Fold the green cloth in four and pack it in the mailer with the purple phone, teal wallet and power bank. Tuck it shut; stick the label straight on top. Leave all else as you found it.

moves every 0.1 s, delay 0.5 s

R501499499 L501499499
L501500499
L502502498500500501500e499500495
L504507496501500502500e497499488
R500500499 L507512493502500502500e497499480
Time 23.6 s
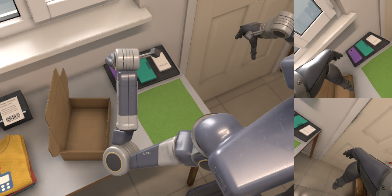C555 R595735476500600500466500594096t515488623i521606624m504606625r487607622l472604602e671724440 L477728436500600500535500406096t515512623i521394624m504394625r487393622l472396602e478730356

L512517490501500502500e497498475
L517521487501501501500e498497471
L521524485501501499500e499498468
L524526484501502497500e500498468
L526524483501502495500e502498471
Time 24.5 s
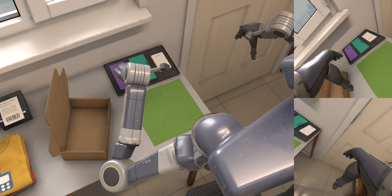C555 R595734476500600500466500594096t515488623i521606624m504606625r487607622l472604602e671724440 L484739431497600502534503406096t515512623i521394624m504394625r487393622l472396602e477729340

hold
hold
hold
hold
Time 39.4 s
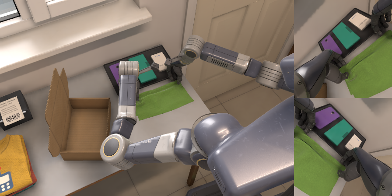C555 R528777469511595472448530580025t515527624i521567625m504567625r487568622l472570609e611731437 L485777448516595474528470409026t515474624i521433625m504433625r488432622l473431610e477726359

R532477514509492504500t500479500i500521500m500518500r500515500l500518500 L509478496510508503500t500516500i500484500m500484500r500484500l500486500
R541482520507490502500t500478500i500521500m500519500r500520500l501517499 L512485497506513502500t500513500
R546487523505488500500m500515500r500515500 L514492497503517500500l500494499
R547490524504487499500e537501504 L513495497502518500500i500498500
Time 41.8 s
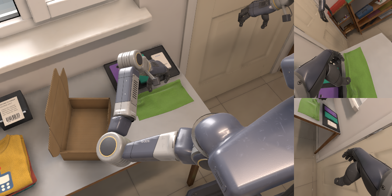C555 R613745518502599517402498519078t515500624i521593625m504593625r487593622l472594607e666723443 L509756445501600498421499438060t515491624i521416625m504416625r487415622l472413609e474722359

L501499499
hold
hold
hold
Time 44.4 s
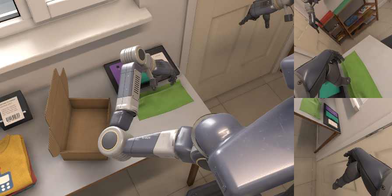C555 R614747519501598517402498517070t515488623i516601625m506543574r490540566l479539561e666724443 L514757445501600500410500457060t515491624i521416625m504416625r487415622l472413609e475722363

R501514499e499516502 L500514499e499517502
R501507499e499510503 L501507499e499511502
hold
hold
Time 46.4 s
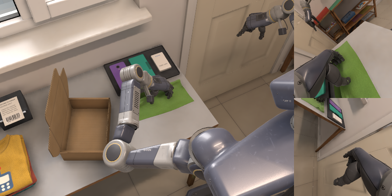C555 R614763519501598518402498517059t515497625i515598626m506543574r490540566l479539560e666741443 L512781445500600500409500459060t515491624i521416625m504416625r487415622l472413609e476742362

L500503499t500494500i500505500m500505500r500505500l500506500
hold
Rt500507501i500501500m500500499r500500499 Lm500505500r500505500l500505500
Rt501521500i501486502m500500497r500500497l501501498 Lt500495500i500505500m500505500r500505500l500505500
Rt500499499i500504498m500500499r500500499l501500500 Li500505500m500505500r500505500l500505500
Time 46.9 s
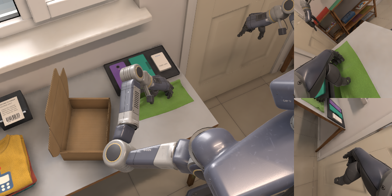C555 R614763519501598517402498517053t515501625i515593627m506543575r490540566l479540559e666741443 L511781445500600500409501459060t515491624i521416625m504416625r487415622l472413609e476742362

Ri500506498m500500501r500500501 Lt500495500m500505500r500505500l500505500
Ri499511497 Li500505500m500505500r500505500l500505500
Rm500500501l500500501 Lt501495500i500505500m500505500r500505500l500505500
Ri500505498 Li500505500r500505500l500505500
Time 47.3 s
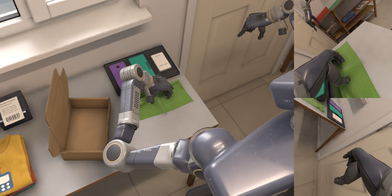C555 R614763519501598518402498517050t515503625i515593627m506544574r490540566l478539559e666741443 L512781445500600501409501459053t515488624i521419625m504420625r487420622l472420609e476742362

Rt500501500i500506498 Lt501495500i500505500m500504500r500505500l500505500
Rt500516501i500494501m500500498r500500498l500501499 Lt500495500i500505500m500504500r500505500l500505500
Rt500500501i500506498m500500499r500500499l500501500 Lt500495500i500505500m500504500r500505500l500505500
Rt500497500i500505498m500500501r500501500l501500500 Lt500495500i500505500m500504500r500505500l500505500
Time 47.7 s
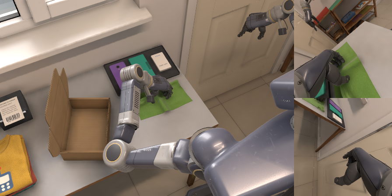C555 R614763519501598518402498517051t515501624i515592627m506544574r490540566l479539559e666741443 L512781445500600500409501459045t514485624i521424625m504426625r488427622l472426609e476742362

Ri500508497m500500501r500500501l500500501 Lt500495500i500505500m500504500r500505500l500505500
Ri500505498 Lt500494500i500505500m500504500r500505500l500505500
Ri500505498 Lt501494500i500505500m500505500r500505500l500505500
Ri500505498 Lt501494500i500506500m500505500r500505500l500505500
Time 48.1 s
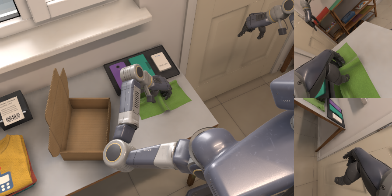C555 R614763519501598518402498517044t515508625i515590628m506544573r490540565l479539559e666741443 L512781445500600500409500459037t515481624i521428625m504430625r488433622l472432609e476742362

Rt500509501i500501500r500500499l500500499 Lt501494500i500506500m500505500r500506500l500505500
Rt501523500i500486502m500500497r500500497l500500497 Lt500493500i500506500m500505500r500506500l501505500
Rt502536496i501471500l501500497 Lt500493500i500506500m500505500r500506500l501505500
Rt502532495i502468499m500500497r500500497 Lt500493500i500506500m500505500r500506500l501505500
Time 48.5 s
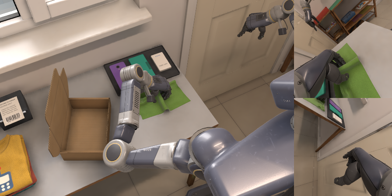C555 R614763519501598518402498517052t515501624i515593627m506544574r490540566l479539560e666741443 L512781445500600500409500459029t514477625i521433626m504435625r488439622l472438609e476742363

Rt499480500i499516497m500500502r500500502l501500502 Lt500493500i500506500m500505500r500506500l500505500
Rt499474503i499519498 Lt500493499i500507499m500505500l500504500
Rt499489502i499505498r500500502l500500502 Lt500492499i500507499m500505500
Rt500499499i500496498r500500501 Lt501492499i500507499m500505500
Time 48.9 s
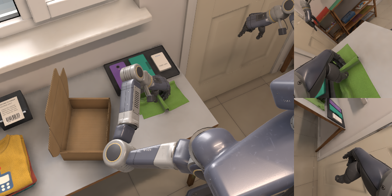C555 R614763519501598518402498517036t515514625i515586628m506544573r490540564l478539558e666741443 L512781445500600500409500459017t515472625i521439626m504441625r487446622l472445609e476742363

Rt500494499i500505499 Lm500505500
Rt500485499i500515499 Lt501498500i500506499m500505500
Lt502487496i500506498m501504498
Lt503473490i499514494m501507496
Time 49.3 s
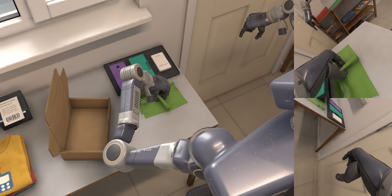C555 R614763519501598518402498517040t515510625i515586627m506543574r490540565l479539559e666741443 L512781445500600500409500459005t514466625i521445626m504447625r487452622l472450609e476742363

Lt505461481i498519491m501510494
Lt505459480i498520491m501511494
hold
Li498520490
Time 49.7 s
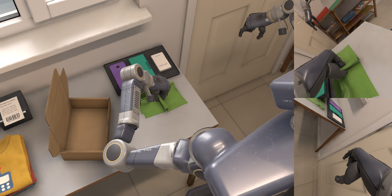C555 R614763519501598518402498517047t515505624i515589626m506544574r490540566l479539559e666741443 L512781445500600501409500459001t514465626i521449626m504450626r487452622l473451609e476742363

Lm500512494
hold
Lt505461480
L500503499
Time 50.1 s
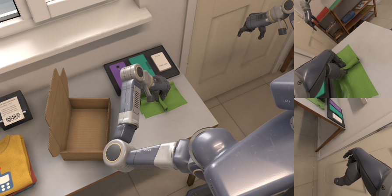C555 R614763519501598518402498517053t516501624i515592625m506544574r490540566l479539559e666741443 L512781445500600500409500459000t514464625i521449626m504449626r487452622l473451609e476742363

L500496498
L500486498
L501474499e494486504
R500499498 L501465499e493482506
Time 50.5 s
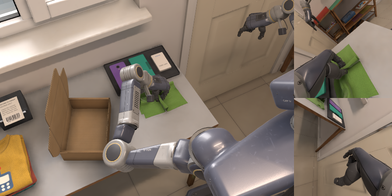C555 R614763519501598517402498517053t516501624i515592625m506544574r490540566l479539559e666741443 L511781445500600501409500459000t515463625i521448626m509449626r487452622l473451609e476742363

L501461499e494481507
L501460499e494479508
L500459499
L501459499
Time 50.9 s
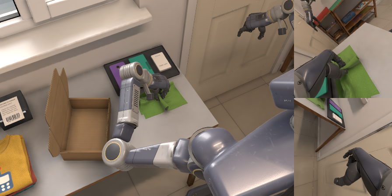C555 R614763519502598517402498517053t516501624i515592625m506544574r490540566l479539559e666741443 L511777445500600500409500459000t515463625i521448626m509449626r487452622l473451609e476741363

L508462501500498500500
L518466503500496500500e499480512
L531473505500493500500e501483514
L542482508500489500500e504487517
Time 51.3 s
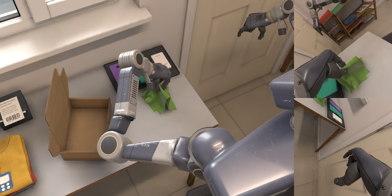C555 R614763519502598517402498517053t516501624i515592625m506544574r490540566l479539559e666741443 L511760445500600500409500459000t515463625i521448626m509449626r487452622l473451609e473732365

L548486510500488500500e506488520
L550487510500488500500e509487524
L548488509500488500500e510485524
L544489508501489499500e512484524
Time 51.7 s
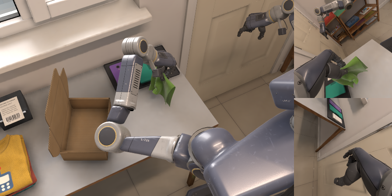C555 R614763519502598517402498517053t516501624i515592625m506544574r490540566l479539559e666741443 L517744446500600500411500455000t515463625i521449626m509449626r487452622l473451609e471724369

L536491506501491499500
L529492504500493499500
L521494503500494500500
L515496502501496500500
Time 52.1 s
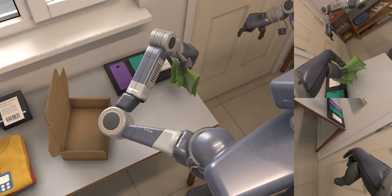C555 R614763519502598517402498517053t516501624i515592625m506544574r490540566l479539559e666741443 L538737451499600500420499440000t515463625i521449626m509449626r487452622l473451609e474717378

L508498501
hold
hold
hold
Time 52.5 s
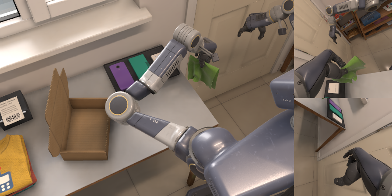C555 R614763519501598517402498517053t516501624i515592625m506544574r490540566l479539559e666741443 L553734454500600500429500430000t515463625i521449626m509449626r487452622l473451609e479711388

hold
L499499498
hold
hold
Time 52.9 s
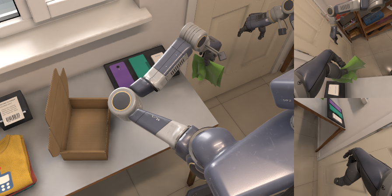C555 R614763519501598517402498517053t516501624i515592625m506544574r490540566l479539559e666741443 L556733455500600501430500428000t515463625i521449626m509449626r487452622l473451609e481709391

hold
hold
L499500499500499500500
B500500501
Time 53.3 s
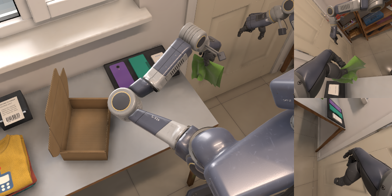C555 R614763519501598517402498517053t516501624i515592625m506544574r490540566l479539559e666741443 L556733455500600501430500428000t515463625i521449626m509449626r487452622l473451609e481710390

B500504507
B501511519
L498499498 B501519532
B501526545
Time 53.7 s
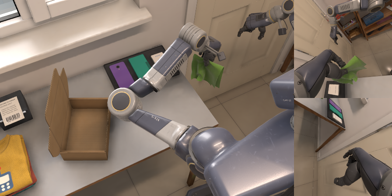C555 R614763519501598517402498517053t516501624i515592625m506544574r490540566l479539559e666741443 L556733455500600501430500428000t515463625i521449626m509449626r487452622l473451609e481710390

B502532555
B502537563
B501540568
B501542572
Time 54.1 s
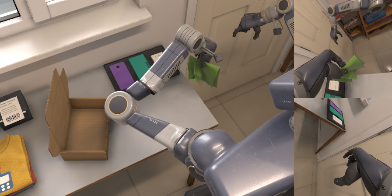C555 R605763519500598517401498514053t516501624i515592625m506544574r490540566l479539559e662741444 L549733452499600500434500425000t515463625i521449626m509449626r487452622l473451609e478710387

B501542573
B501541571
B501539566
B501535560
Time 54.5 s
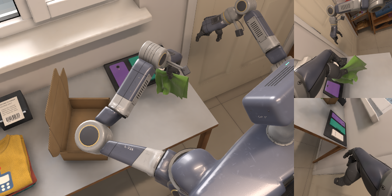C555 R559763512498598517400498496053t516501624i515592625m506544574r490540566l479539559e631741449 L516733437500600500448500415000t515463625i521449626m509449626r487452622l473451609e459710362

B501529551
B501522539
B501515526
B500508513
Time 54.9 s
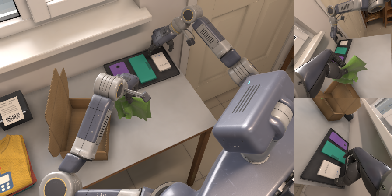C555 R506763493494598516403499474053t516501624i515592625m506544574r490540566l479539559e590741447 L480733410500600500468500405000t515463625i521449626m509449626r487452622l473451609e442710324

hold
hold
hold
hold
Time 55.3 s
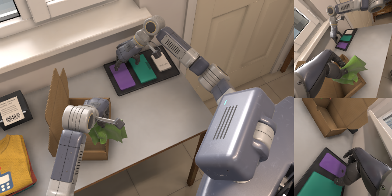C555 R474763474492598516408499460053t516501624i515592625m506544574r490540566l479539559e561741440 L460733388500600501482501402000t515463625i521449626m509449626r487452622l473451609e434710295

hold
hold
hold
hold
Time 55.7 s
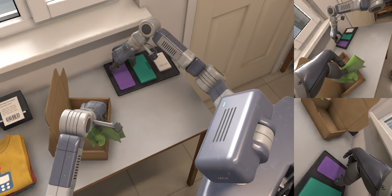C555 R472763473491598515409498459053t516501624i515592625m506544574r490540566l479539559e558741438 L460733387500600500483500401000t515463625i521449626m509449626r487452622l473451609e434710291

hold
hold
hold
hold
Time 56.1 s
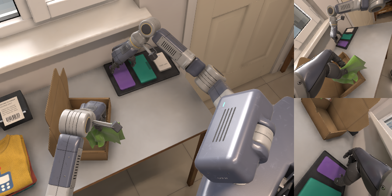C555 R472763472491598515409498459053t516501624i515592625m506544574r490540566l479539559e558741439 L459733386500600500483500401000t515463625i521449626m509449626r487452622l473451609e434710291

hold
hold
L491500501500498500500
L480500503500495500500
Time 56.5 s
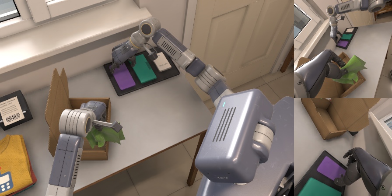C555 R472763472491598515409498459053t516501624i515592625m506544574r490540566l479539559e558741438 L459733387500600500483500401000t515463625i521449626m509449626r487452622l473451609e433710291

L470500505500493500500
L464501506500491500500
L466507506500492500500e500501500
L473515505500494500500
